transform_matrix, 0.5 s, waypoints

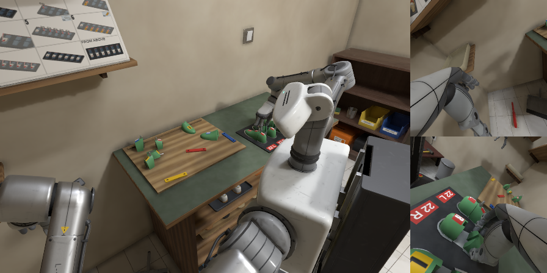R 368 -633 34, 8 0 -100, 34 94 2, 34, tips 14 24 134, 26 74 136, 7 75 135, -11 47 60. L 520 428 250, 0 0 -100, -100 0 0, 104, tips 9 10 133, 25 -112 135, 7 -113 135, -11 -113 131. Base. Camera -2 511 761, 46 -69 -56, -84 -54 -3
right matrix: -0.936 0.343 0.076 0.368 0.344 0.939 -0.003 -0.633 -0.072 0.023 -0.997 0.034; gripper: 0.034; thumb: 0.014 0.024 0.134; index: 0.026 0.074 0.136; middle: 0.007 0.075 0.135; ring: -0.011 0.047 0.060
left matrix: 0.000 -1.000 -0.002 0.520 -1.000 0.000 0.000 0.428 0.000 0.002 -1.000 0.250; gripper: 0.104; thumb: 0.009 0.010 0.133; index: 0.025 -0.112 0.135; middle: 0.007 -0.113 0.135; ring: -0.011 -0.113 0.131
base: 0.000 0.000 0.000

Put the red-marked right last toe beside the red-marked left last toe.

right matrix: -0.936 0.344 0.075 0.367 0.345 0.939 -0.004 -0.632 -0.071 0.022 -0.997 0.032; gripper: 0.036; thumb: 0.014 0.023 0.134; index: 0.027 0.075 0.136; middle: 0.007 0.076 0.134
left matrix: 0.000 -1.000 -0.002 0.520 -1.000 0.000 -0.002 0.429 0.002 0.002 -1.000 0.250
